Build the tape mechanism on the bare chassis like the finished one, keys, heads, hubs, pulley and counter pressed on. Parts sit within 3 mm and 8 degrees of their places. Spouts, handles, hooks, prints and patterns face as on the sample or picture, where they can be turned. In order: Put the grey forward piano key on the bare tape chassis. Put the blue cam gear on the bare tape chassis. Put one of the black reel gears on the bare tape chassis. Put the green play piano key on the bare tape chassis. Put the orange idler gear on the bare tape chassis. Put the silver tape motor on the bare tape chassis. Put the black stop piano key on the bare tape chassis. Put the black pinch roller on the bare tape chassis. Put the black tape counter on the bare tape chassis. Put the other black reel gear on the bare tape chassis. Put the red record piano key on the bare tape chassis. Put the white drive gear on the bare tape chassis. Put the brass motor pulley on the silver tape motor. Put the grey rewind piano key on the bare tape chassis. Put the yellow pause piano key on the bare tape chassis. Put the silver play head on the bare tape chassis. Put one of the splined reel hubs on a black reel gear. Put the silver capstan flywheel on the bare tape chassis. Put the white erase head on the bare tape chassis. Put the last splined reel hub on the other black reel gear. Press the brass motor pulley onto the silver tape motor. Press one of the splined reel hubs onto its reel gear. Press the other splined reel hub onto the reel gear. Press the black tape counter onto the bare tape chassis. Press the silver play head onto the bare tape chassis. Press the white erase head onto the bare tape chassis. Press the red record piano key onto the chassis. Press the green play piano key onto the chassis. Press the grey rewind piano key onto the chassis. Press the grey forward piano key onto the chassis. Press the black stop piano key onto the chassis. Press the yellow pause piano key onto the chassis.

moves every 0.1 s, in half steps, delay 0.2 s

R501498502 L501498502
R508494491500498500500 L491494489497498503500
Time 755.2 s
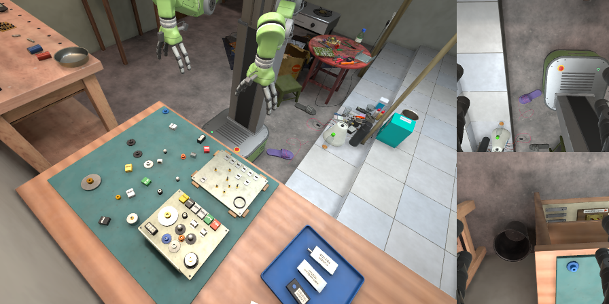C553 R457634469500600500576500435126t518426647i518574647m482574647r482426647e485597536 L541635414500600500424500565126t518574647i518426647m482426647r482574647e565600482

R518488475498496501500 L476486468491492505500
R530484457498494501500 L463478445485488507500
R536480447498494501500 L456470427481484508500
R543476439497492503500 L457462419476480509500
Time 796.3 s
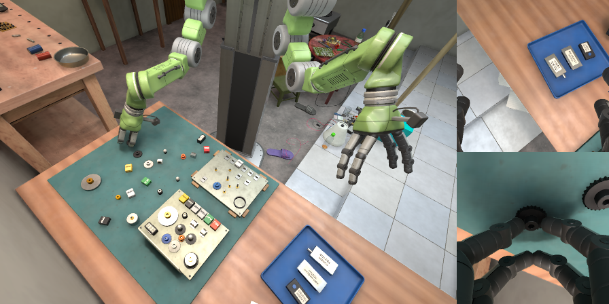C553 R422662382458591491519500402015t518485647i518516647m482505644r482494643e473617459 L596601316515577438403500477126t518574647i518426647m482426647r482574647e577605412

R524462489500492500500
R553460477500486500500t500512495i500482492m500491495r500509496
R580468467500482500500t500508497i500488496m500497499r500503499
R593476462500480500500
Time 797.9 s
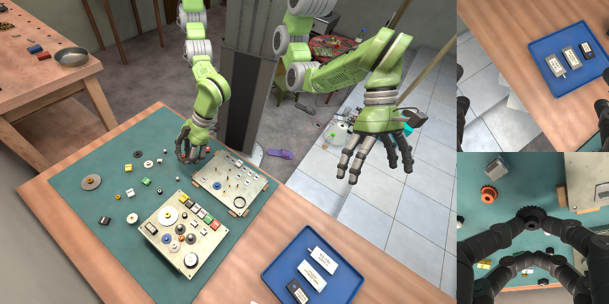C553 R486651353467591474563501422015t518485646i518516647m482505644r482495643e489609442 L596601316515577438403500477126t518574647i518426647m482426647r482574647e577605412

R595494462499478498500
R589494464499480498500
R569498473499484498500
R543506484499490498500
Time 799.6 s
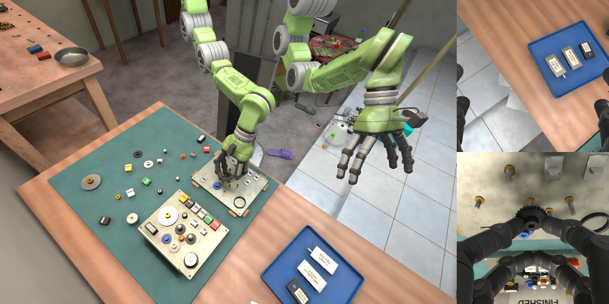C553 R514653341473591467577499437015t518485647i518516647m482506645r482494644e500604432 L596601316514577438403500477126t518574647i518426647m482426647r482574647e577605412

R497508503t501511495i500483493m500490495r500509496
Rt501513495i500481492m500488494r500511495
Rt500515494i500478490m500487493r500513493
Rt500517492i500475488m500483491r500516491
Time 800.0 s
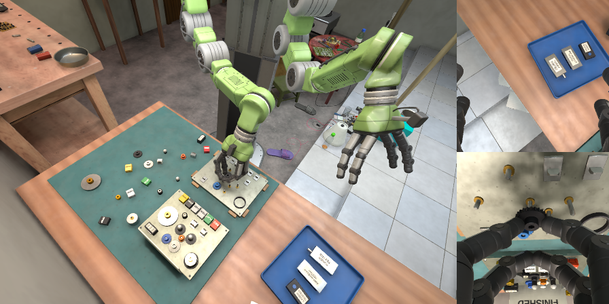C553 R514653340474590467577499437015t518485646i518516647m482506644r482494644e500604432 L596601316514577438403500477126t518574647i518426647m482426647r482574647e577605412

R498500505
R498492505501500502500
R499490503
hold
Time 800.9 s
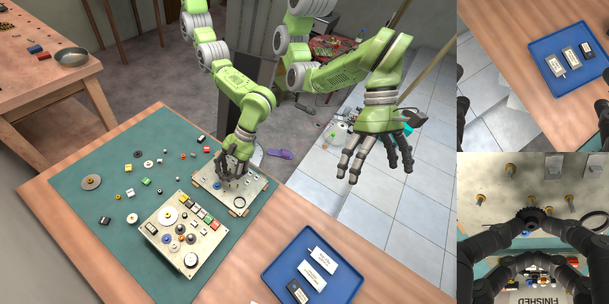C553 R514652341473590467577500437015t518485646i518516647m482505644r482495644e500604432 L596601316514577438403500477126t518574647i518426647m482426647r482574647e577605412

R503500508490500508500
R502502506
R499504503
R498508501
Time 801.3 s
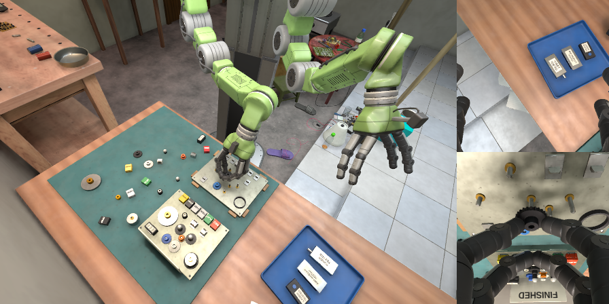C553 R515652341469587463577500437015t518485646i518516647m482505644r482495644e500606434 L596601316514577438403500477126t518574647i518426647m482426647r482574647e577605412

R496508501
R499508503
hold
hold
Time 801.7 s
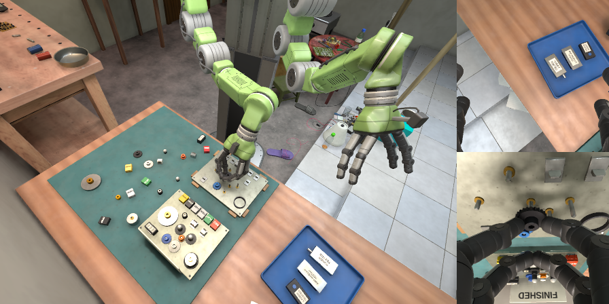C553 R515653341469587462577500437015t518485646i518516647m482505644r482495644e500606434 L596601316514577438403500477126t518574647i518426647m482426647r482574647e577605412

hold
hold
hold
R499506503
R499514503
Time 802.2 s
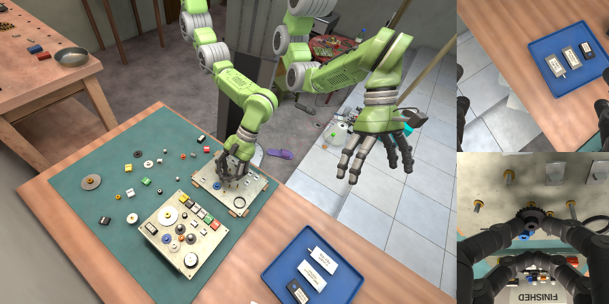C553 R515654341469587462577500437015t518485646i518516647m482505644r482495644e500606434 L596601316514577438403500477126t518574647i518426647m482426647r482574647e577605412

R499516503
R499514503
R499510503
R499506503
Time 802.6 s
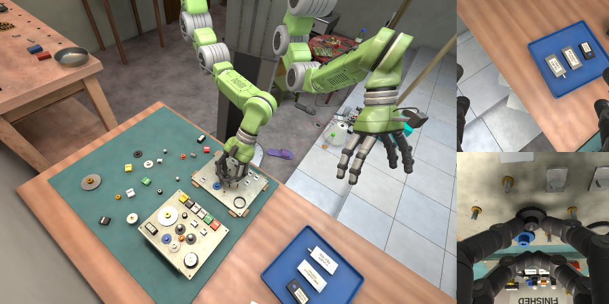C553 R515657341469587462577500437015t518485646i518516647m482505644r482495644e500607434 L596601316514577438403500477126t518574647i518426647m482426647r482574647e577605412

R499502503
hold
hold
Rm500484491r500515492
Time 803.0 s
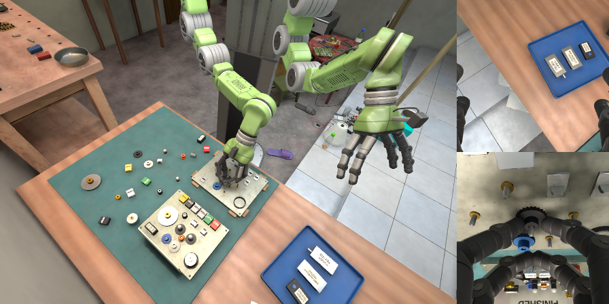C553 R515658341469587462577500437015t518485646i518516647m482505644r482495644e500608434 L596601316514577438403500477126t518574647i518426647m482426647r482574647e577605412

Rt501512495i500482492m500491495r500508495
Rt500502498i500495497m500505500r500495500
Rt500495500i500504500m500515503r500486503
Rt500494500i500506500m500515503r500486503
Rt500494501i500507501
Rt500497501i500504501r500495501
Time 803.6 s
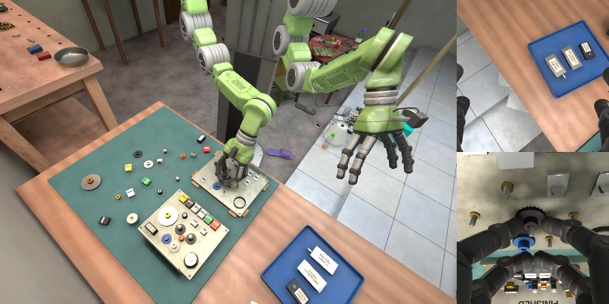C553 R515658341469587462577500437018t518483646i518517646m482513645r482487645e500608434 L596601316514577438403500477126t518574647i518426647m482426647r482574647e577605412

Ri500501500
R499496503
R496482501
R490466502499498498500e495498498
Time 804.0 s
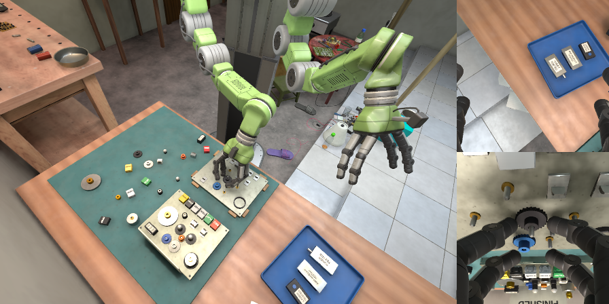C553 R515658341469587462577500437027t518478647i518521647m482521646r482479646e500608434 L596601316514577438403500477126t518574647i518426647m482426647r482574647e577605412

R460462500501496497500e480502503
R425470499502496499500e465506508
R399482498502494499500e457508511
R391494499504494499500e454512514
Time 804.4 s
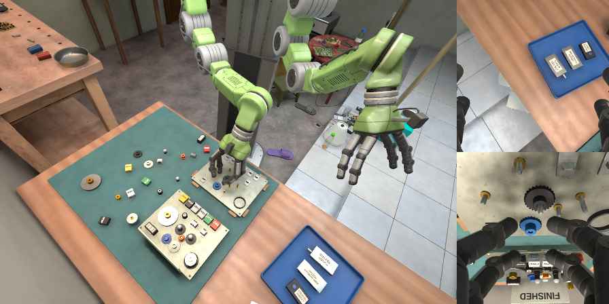C553 R507652341471588462579500438027t518479647i518521646m482521646r482479646e496608435 L596601316514577438403500477126t518574647i518426647m482426647r482574647e577605411

R389502498504494499500e455514512
R390504497501494497500
R390506497502492499500
R389504498502492499500
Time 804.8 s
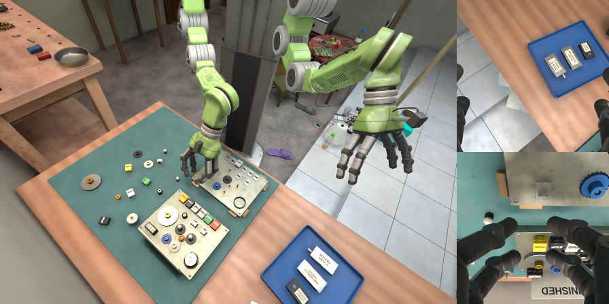C553 R485652340474589463582500442027t518479647i518521646m482521646r482479646e487611438 L596601316514577438403500477126t518574647i518426647m482426647r482574647e577605411

R389504498502494499500
R389504498502494499500
R395506498502494499500
R404506499502494499500
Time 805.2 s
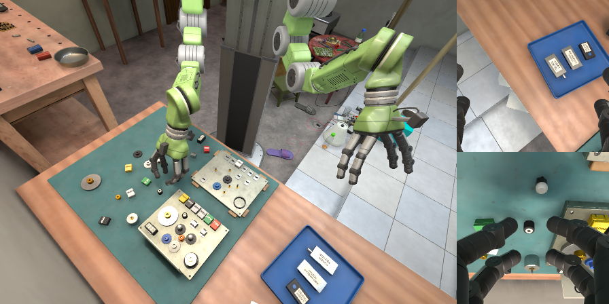C553 R462653339477590463585500447027t518479647i518521646m482521646r482479646e478611438 L596601316514577438403500477126t518574647i518426647m482426647r482574647e577605411

R432512499
R462516501500498500500
R486514503
hold
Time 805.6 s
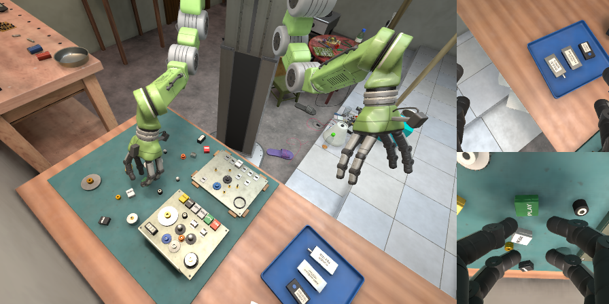C553 R447656338479591464586500449027t518478647i518521646m482521646r482479646e473612436 L596601316515577438403500477126t518574647i518426647m482426647r482574647e577605411

hold
hold
R498506501t500498500i500503500m500503500r500497500
R498516501500502500500t500496500i500504500m500505500r500495500
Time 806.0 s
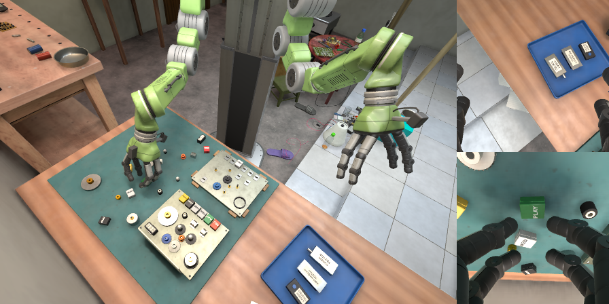C553 R447657338479591463586500450027t518478647i518521646m482521646r482479646e473612436 L596601316514577438403500477126t518574647i518426647m482426647r482574647e577605411

R498522501
R497522499
R497516499i500501500
R499512503
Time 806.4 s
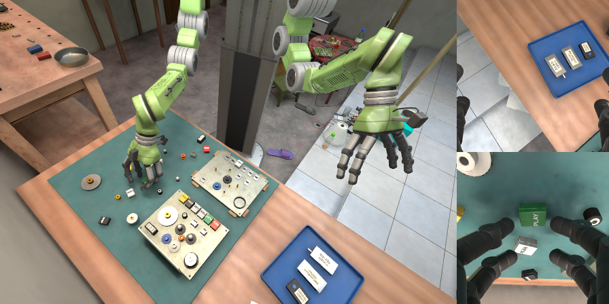C553 R447661338478591464586500449034t518475647i518525646m482525647r482475647e473613436 L596601316515577438403500477126t518574647i518426647m482426647r482574647e577605411

R501506502
R501502502
hold
hold
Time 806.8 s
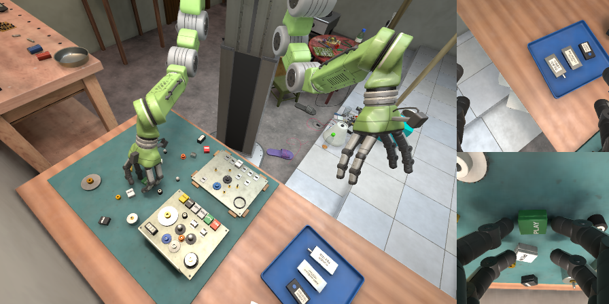C553 R447663337478591464586500449035t518475647i518525646m482525647r482474647e473613436 L596601316515577438403500477126t518574647i518426647m482426647r482574647e577605411

Rt500506500i500495500m500495500r500505500
Rt500511500i500489500m500489500r500511500
Rt500505499i500494499m500494499r500506499
Rt500513495i500482493m500482493r500519493
Rt500522489i500469484m500471485r500529485
Rt500527486i500463479m500467481r500533481
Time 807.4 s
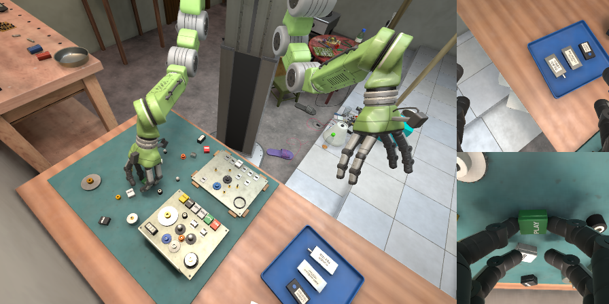C553 R447663337478591464586500449023t518481647i518520647m482517646r482483646e473613436 L596601316515577438403500477126t518574647i518426647m482426647r482574647e577605411

R503490503500498500500i500464480m500478487r500522487
R508472504500492500500t500527486i500462479m500477487r500523487
R530460506500480500500
R563458509500468500500
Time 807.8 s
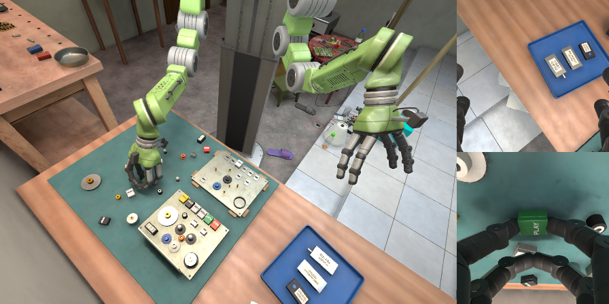C553 R447661338479591464586500450019t518483645i518518645m482505640r482495641e473613436 L596601316515577438403500477126t518574647i518426647m482426647r482574647e577605411

R591466512500458500500
R606474511500454500500
R611482513500452500500
R613488512499450498500
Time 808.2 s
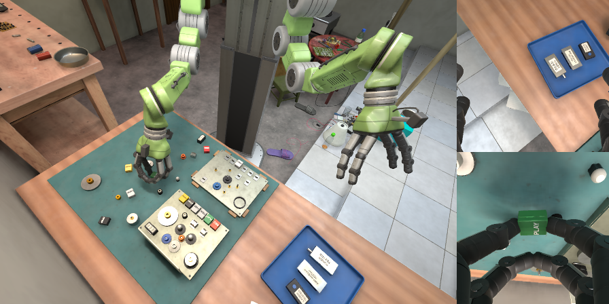C553 R461654339488590459596500472019t518483645i518518645m482505641r482495641e477613440 L596601316515577438403500477126t518574647i518426647m482426647r482574647e577605411

R613490512501450497500
R614490514502452499500
R612490515500452500500
R612492515499450498500
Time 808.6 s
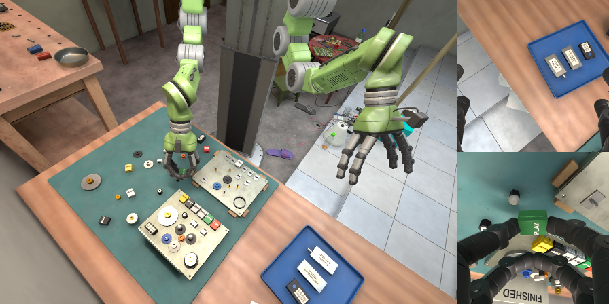C553 R485651341502591458600500506019t518483645i518518645m482505641r482495641e481613443 L596601316515577438403500477126t518574647i518426647m482426647r482574647e577605411

R612490515499450498500
R612490517501450497500
R612492517502452499500
R612494517500452500500
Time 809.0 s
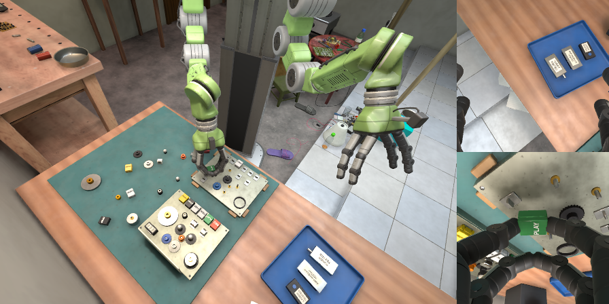C553 R509650344516591461592501540019t518483645i518518645m482505641r482495641e486612442 L596601316515577438403500477126t518574647i518426647m482426647r482574647e577605411

R607500514499452498500
R597512516499454498500
R571524513499466498500
R535532509499480498500
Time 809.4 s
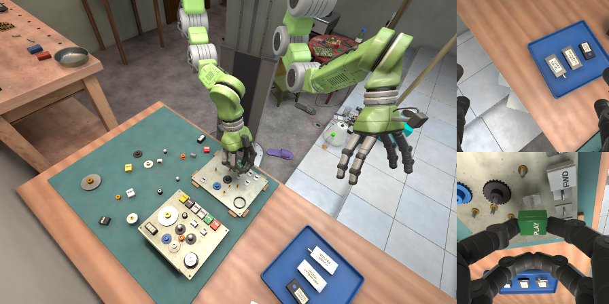C553 R532650347528591469573501569019t518483645i518518645m482505641r482495641e492610438 L596601316515577438403500477126t518574647i518426647m482426647r482574647e577605411

R510524503
R499512503
R497502503500500500500
hold
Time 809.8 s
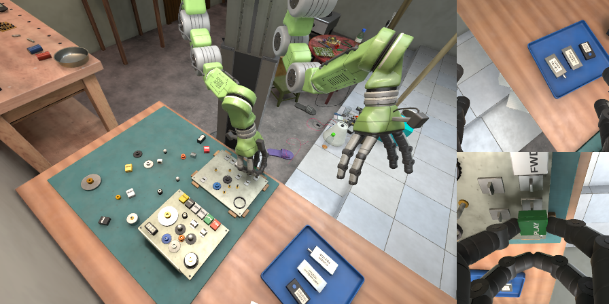C553 R540655348533591473563500577019t518483645i518518645m482505641r482495641e494611437 L596601316515577438403500477126t518574647i518426647m482426647r482574647e577605411

hold
R499502503500498500500
R499508503500494500500
R497510503
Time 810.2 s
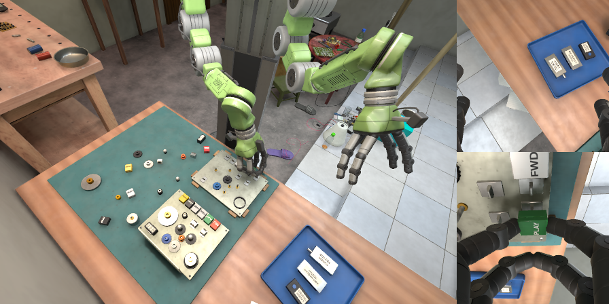C553 R540655348532591473563500577019t518483645i518518645m482505641r482495641e494611437 L596601316514577438403500477126t518574647i518426647m482426647r482574647e577605411

R497510503
R497514503
R499520503
R499518504
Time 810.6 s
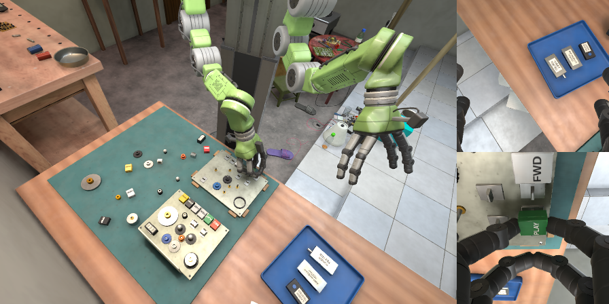C553 R539657348533591474561500579019t518483645i518518645m482505641r482495641e493612437 L596601316514577438403500477126t518574647i518426647m482426647r482574647e577605411

R498514505
hold
hold
Rt501520491i500470486m500482490r500518490
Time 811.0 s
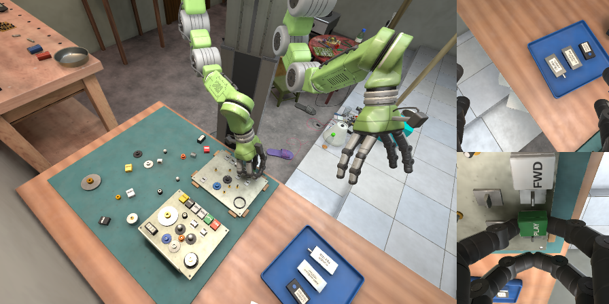C553 R539659348533591474561500579019t518483645i518518645m482505641r482495641e493613437 L596601316514577438403500477126t518574647i518426647m482426647r482574647e577605411

Rt500507498i500489497m500494497r500506497
Rt500499500i500500501m500501500r500499500
Rt500499500i500501500
Rt500499500i500502500m500501500r500499500
Rt500499500i500502500m500502500r500498500
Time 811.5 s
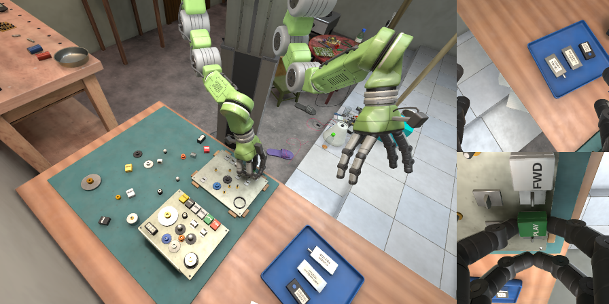C553 R539660348533591474561500579023t518481646i518520646m482507642r482493642e493613437 L596601316514577438403500477126t518574647i518426647m482426647r482574647e577605411

Rt500496500i500504500m500503500r500497500
Rt500495500
R499502503t500495500i500501500
Ri500499500
R499498503
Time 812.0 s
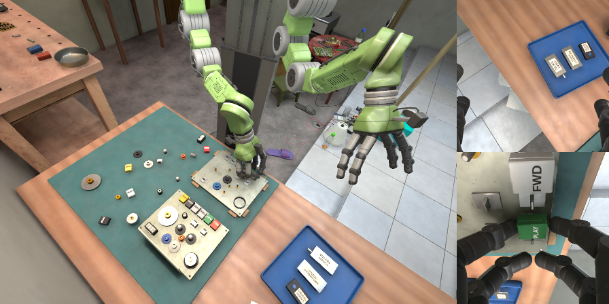C553 R539660348533591474561500579029t518479645i518524646m482510642r482490642e493613437 L596601316514577438403500477126t518574647i518426647m482426647r482574647e577605411

R499484503t500497501
R492470503
R467464510t501500501m500507502r500492502
R437470521t501502500i500501500m500510503r500489503
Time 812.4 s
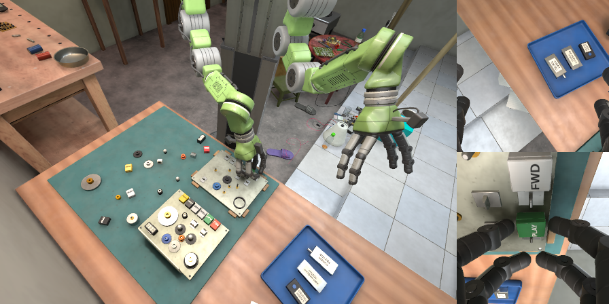C553 R539657348533591474561500579032t517475646i518522646m482510642r482490642e493612437 L596601316514577438403500477126t518574647i518426647m482426647r482574647e577605411

R414480527t501501500m500511503r500489503
R402490529500502500500m500508503r500493503e463518533 Le499498498
R398498528t500500501i500501501m500505502r500496502
R398502528m500503501r500497501
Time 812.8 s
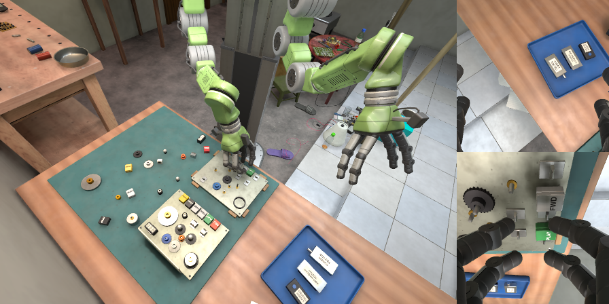C553 R523653353533591474562500579031t519476646i518523646m482521645r482479646e487614443 L596601316514577438403500477126t518574647i518426647m482426647r482574647e577605412

R398502528
R398502530
R398502530500502500500
R400502530
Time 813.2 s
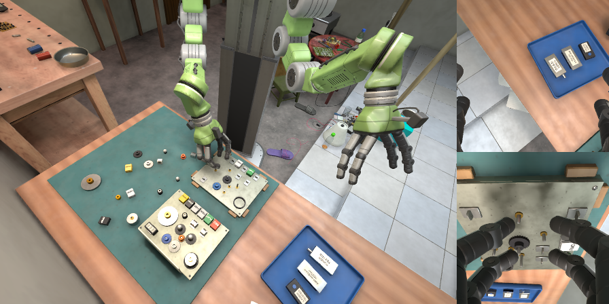C553 R502653358533591473562500578032t518476647i518524647m482524646r482476647e480616450 L596601316514577438403500477126t518574647i518426647m482426647r482574647e577605411

R404502528
R413502525
R440510517
R466516512
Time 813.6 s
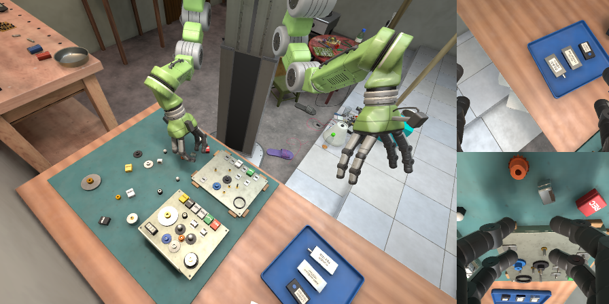C553 R483654364533590473563500578032t518476647i518524647m482524646r482476647e475617454 L596601316514577438403500477126t518574647i518426647m482426647r482574647e577605411

R488512507
R497504503501502502500
hold
hold
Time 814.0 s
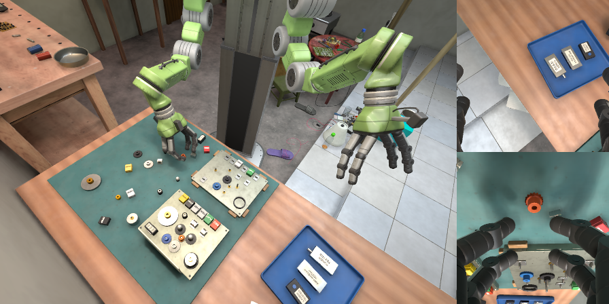C553 R478656365533591473563500578032t518476647i518524647m482524646r482476647e475617455 L596601316515577438403500477126t518574647i518426647m482426647r482574647e577605411

R499506503500508500500
R499514503500518500500
R499520504500524500500
R499522504500524500500
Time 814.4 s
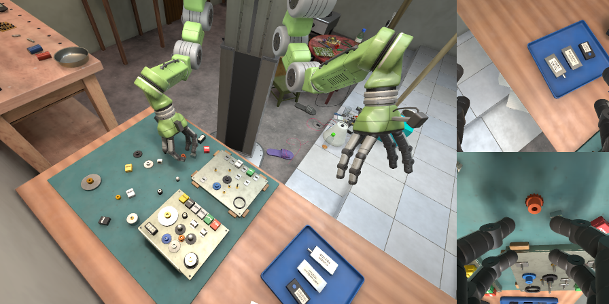C553 R478658365531591472568500574032t518476647i518524647m482524646r482476647e475618456 L596601316515577438403500477126t518574647i518426647m482426647r482574647e577605412

R499520504
R499514503498506501500
hold
hold
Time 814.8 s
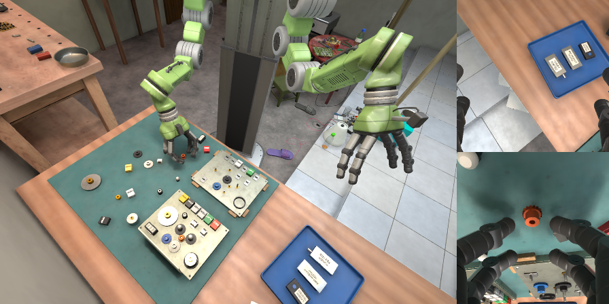C553 R478661365527591468575500566032t518476647i518524647m482524646r482476647e476620459 L596601316515577438403500477126t518574647i518426647m482426647r482574647e577605411

R501500502
hold
Rt500503500i500496500m500498500r500503500
Rt500506500i500494500m500495500r500505500
